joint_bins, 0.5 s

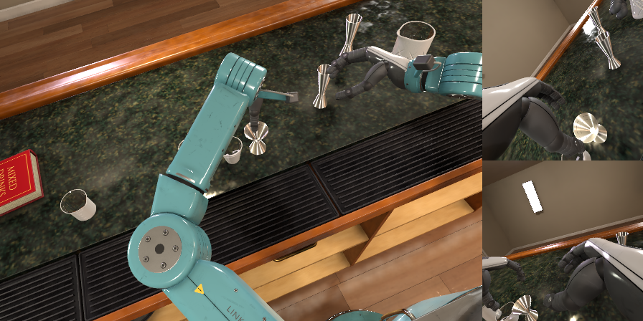R joints 80 37 -61 113 41 -60 112, 568 -26 208, 26 82 -51, 96 -28 4, 54, tips 15 13 124, 21 81 125, 4 81 125. L joints 102 33 -80 81 75 -71 31, 620 149 148, 0 0 -100, -95 32 0, 71, tips 15 -4 125, 21 -90 125, 4 -90 125. Torso joints 327. Camera 152 301 702, 54 -12 -83, -36 -93 -10

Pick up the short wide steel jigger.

119 128 131 131 116 133 138 142 128 128 128 128 128 128 128 128 128 123 127 128 125 127 133 125 189 128 128 128 128 128 128 128 128 128 128
